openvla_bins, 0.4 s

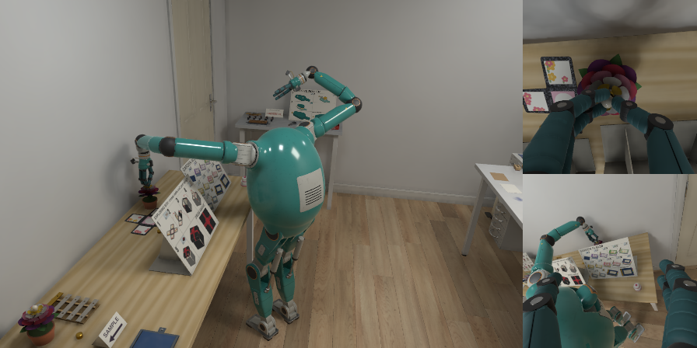R 88 -453 2219, -85 53 2, 1 -2 100, 126, tips 0 -75 146, 12 74 147, -12 74 147. L -605 47 2088, 0 91 42, 30 -40 87, 3, tips 0 10 145, 12 -8 145, -12 -12 146. Base. Camera 1068, 1 -91 -42

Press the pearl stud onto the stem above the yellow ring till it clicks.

128 128 128 128 128 128 255 128 128 128 128 128 128 128 128 128 128 131 129 128 128 128 0 128 128 128 128 128 128 128 128 128 128 128 128
